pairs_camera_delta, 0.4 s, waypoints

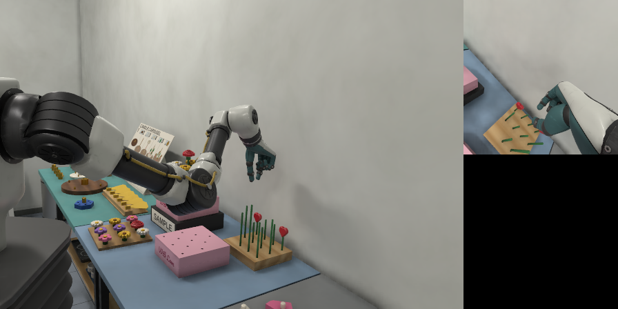R 75 70 1239, -8 97 23, 65 -13 75, 8, tips 15 30 125, 16 63 126, 6 44 75, -10 40 66, -22 40 59. Base. Camera 587, 5 -97 -22

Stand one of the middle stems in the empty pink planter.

position x=-35 y=+15 z=+22 rotation rx=-0.8 ry=+2.6 rz=-1.1 thumb thumb_x=+0 thumb_y=+0 thumb_z=+0 index index_x=+0 index_y=+0 index_z=+0 middle middle_x=+0 middle_y=+0 middle_z=+0 ring ring_x=+0 ring_y=+0 ring_z=+0 little little_x=+0 little_y=+0 little_z=+0 | base forward=+0 left=+0 turn_left=+0.0
